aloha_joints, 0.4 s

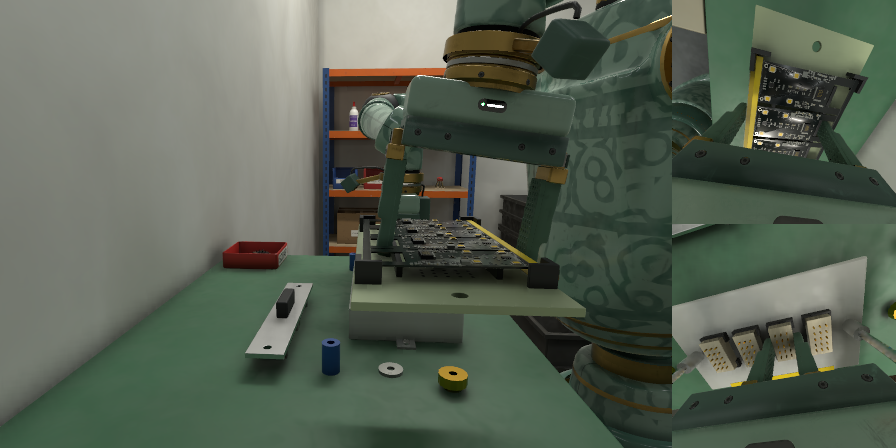R joints 99 17 -102 113 -126 95 72, 395 -21 64, 0 0 -100, -7 -100 0, 27. L joints 120 79 -103 131 122 -104 -10, 407 335 174, 14 -1 -99, 99 -7 14, 96. Torso joints 250. Base. Camera 499 654 249, 0 -99 -17, -100 0 0
[2.096, 1.387, -1.800, 2.289, 2.138, -1.818, -0.174, 0.88, 1.729, 0.296, -1.777, 1.968, -2.199, 1.661, 1.258, 0.24, 0.250, 0.000, 0.000, 0.000]

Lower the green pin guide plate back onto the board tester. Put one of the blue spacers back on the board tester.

[2.098, 1.388, -1.798, 2.290, 2.140, -1.818, -0.175, 0.78, 1.727, 0.294, -1.777, 1.963, -2.198, 1.663, 1.262, 0.38, 0.250, 0.000, 0.000, 0.000]
